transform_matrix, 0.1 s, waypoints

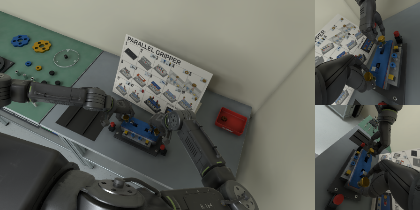R 442 -200 98, -1 -6 -100, 39 92 -6, 19, tips 12 18 105, 11 63 106, 5 36 61, -8 34 54, -18 33 49. L 460 -58 96, -1 0 -100, -67 75 1, 14, tips 14 -22 104, 13 -61 105, 5 -36 57, -8 -34 51, -18 -33 46. Base. Camera 70 -265 876, 53 11 -84, 28 -96 6
right matrix: -0.922 0.387 -0.014 0.442 0.387 0.920 -0.058 -0.200 -0.009 -0.059 -0.998 0.098; gripper: 0.019; thumb: 0.012 0.018 0.105; index: 0.011 0.063 0.106; middle: 0.005 0.036 0.061; ring: -0.008 0.034 0.054; little: -0.018 0.033 0.049
left matrix: -0.746 -0.666 -0.010 0.460 -0.666 0.746 -0.002 -0.058 0.009 0.005 -1.000 0.096; gripper: 0.014; thumb: 0.014 -0.022 0.104; index: 0.013 -0.061 0.105; middle: 0.005 -0.036 0.057; ring: -0.008 -0.034 0.051; little: -0.018 -0.033 0.046
base: 0.000 0.000 0.000

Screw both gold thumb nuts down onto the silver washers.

right matrix: -0.965 -0.262 0.002 0.443 -0.262 0.965 0.000 -0.199 -0.002 -0.001 -1.000 0.098; gripper: 0.009; thumb: 0.012 0.025 0.105; index: 0.012 0.054 0.105; middle: 0.005 0.037 0.062; ring: -0.008 0.034 0.055
left matrix: -0.158 -0.987 0.005 0.465 -0.987 0.158 0.001 -0.057 -0.002 -0.004 -1.000 0.098; gripper: 0.009; thumb: 0.012 -0.023 0.104; index: 0.012 -0.055 0.105; middle: 0.005 -0.036 0.062; ring: -0.008 -0.034 0.056; little: -0.018 -0.032 0.050
